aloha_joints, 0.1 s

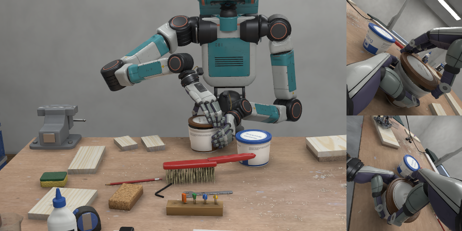R joints 58 47 -58 122 62 -70 16, 459 -70 1002, 1 0 -100, 64 76 1, 93, tips 18 -15 121, 22 108 117, 3 109 121, -13 109 118, -28 100 99. L joints -1 10 -38 118 -26 -35 113, 461 -71 953, 49 -84 -22, -87 -50 0, 93, tips 16 10 123, 21 -102 119, 4 -100 123, -12 -98 119, -28 -96 102. Torso joints 450. Camera 2202 40 1592, -94 -12 -31, -12 99 -5
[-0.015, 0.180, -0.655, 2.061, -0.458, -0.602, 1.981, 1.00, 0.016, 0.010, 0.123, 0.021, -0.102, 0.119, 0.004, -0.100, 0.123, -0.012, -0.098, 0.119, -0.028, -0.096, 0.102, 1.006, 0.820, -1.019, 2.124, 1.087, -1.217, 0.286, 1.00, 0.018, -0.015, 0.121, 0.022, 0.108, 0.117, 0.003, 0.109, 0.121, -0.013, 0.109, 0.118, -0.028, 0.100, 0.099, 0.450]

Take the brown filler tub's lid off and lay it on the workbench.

[-0.014, 0.181, -0.653, 2.060, -0.456, -0.604, 1.982, 0.87, 0.019, -0.061, 0.107, 0.021, -0.068, 0.121, 0.005, -0.075, 0.122, -0.011, -0.089, 0.121, -0.028, -0.096, 0.101, 1.006, 0.819, -1.020, 2.123, 1.086, -1.218, 0.286, 1.00, 0.013, 0.029, 0.121, 0.020, 0.077, 0.122, 0.004, 0.093, 0.123, -0.011, 0.095, 0.122, -0.028, 0.100, 0.099, 0.450]
